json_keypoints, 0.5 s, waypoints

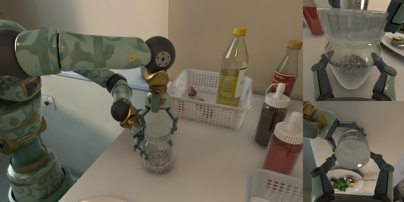R 510 17 107, 0 -1 -100, 97 23 0, 53, tips 0 -33 96, 0 30 96. L 509 14 47, 85 -50 -17, -50 -86 0, 62, tips 0 36 96, 0 -38 97. Camera 657 -338 392, -36 80 -48, 91 40 -2
{"right": {"points": [509.1, 18.5, 226.7, 474.0, 9.2, 106.7, 545.0, 25.7, 106.8], "thumb": [0.0, -33.5, 96.0], "index": [0.0, 30.4, 96.4]}, "left": {"points": [407.2, 73.6, 67.5, 488.7, -21.5, 47.0, 530.1, 49.8, 46.7], "thumb": [0.0, 35.5, 96.3], "index": [0.0, -37.7, 96.9]}}

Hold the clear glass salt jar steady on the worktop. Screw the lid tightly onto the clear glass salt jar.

{"right": {"points": [510.0, 17.8, 223.4, 491.7, 39.9, 103.3, 527.8, -5.9, 103.5], "thumb": [0.0, 5.1, 81.6], "index": [0.0, -18.0, 67.7]}, "left": {"points": [407.1, 73.1, 67.7, 492.4, -15.5, 47.1, 526.3, 43.1, 47.0], "thumb": [0.0, -1.1, 86.8], "index": [0.0, 16.4, 73.3]}}
